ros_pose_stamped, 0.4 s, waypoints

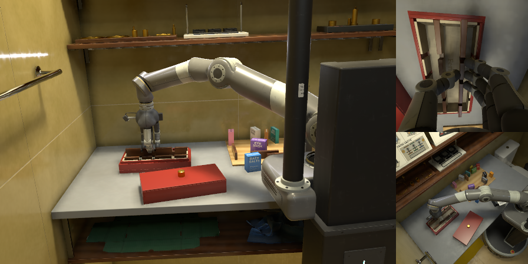R 610 535 77, 7 0 -100, 99 -11 6, 5, tips 0 -15 175, 30 13 177, 0 13 178, -30 14 178. Camera -865 492 606, 95 -11 -31, -13 -99 -4
pose: {position: {x: 0.6101, y: 0.5349, z: 0.0773}, orientation: {x: 0.745, y: 0.666, z: 0.024, w: 0.022}}
gripper: {position: 0.0049}
thumb: {thumb_x: 0.0000, thumb_y: -0.0151, thumb_z: 0.1748}
index: {index_x: 0.0303, index_y: 0.0127, index_z: 0.1775}
middle: {middle_x: 0.0000, middle_y: 0.0131, middle_z: 0.1775}
ring: {ring_x: -0.0303, ring_y: 0.0136, ring_z: 0.1776}

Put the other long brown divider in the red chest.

pose: {position: {x: 0.6103, y: 0.5355, z: 0.0679}, orientation: {x: 0.745, y: 0.667, z: 0.015, w: 0.027}}
gripper: {position: 0.0000}
thumb: {thumb_x: 0.0000, thumb_y: 0.0068, thumb_z: 0.1637}
index: {index_x: 0.0303, index_y: 0.0003, index_z: 0.1725}
middle: {middle_x: 0.0000, middle_y: 0.0003, middle_z: 0.1725}
ring: {ring_x: -0.0303, ring_y: 0.0023, ring_z: 0.1731}
